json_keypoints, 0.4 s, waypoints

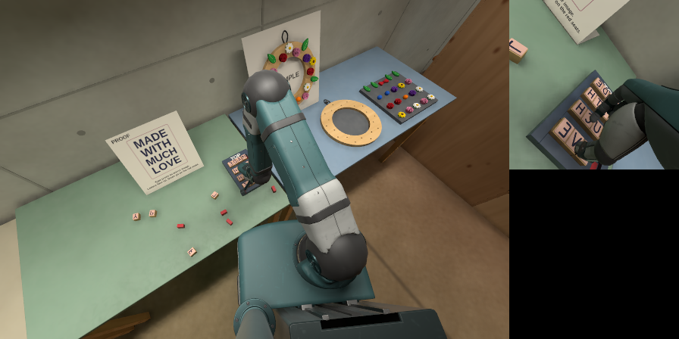R 448 162 66, 2 -13 -99, 85 52 -5, 21, tips 15 22 124, 15 73 126, 6 44 71. Base. Camera 5 167 945, 48 -4 -87, -8 -100 0
{"arm": {"points": [445.5, 177.3, 184.9, 430.5, 151.3, 66.9, 465.6, 172.7, 64.9], "thumb": [14.6, 22.1, 124.1], "index": [14.9, 72.6, 125.6], "middle": [6.3, 43.9, 70.6]}, "base": [0.0, 0.0, 0.000]}

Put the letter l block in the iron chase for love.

{"arm": {"points": [432.3, 281.9, 184.2, 411.8, 246.0, 69.7, 441.4, 274.1, 63.1], "thumb": [14.7, 21.8, 124.2], "index": [14.9, 72.5, 125.6], "middle": [6.3, 43.8, 73.6]}}
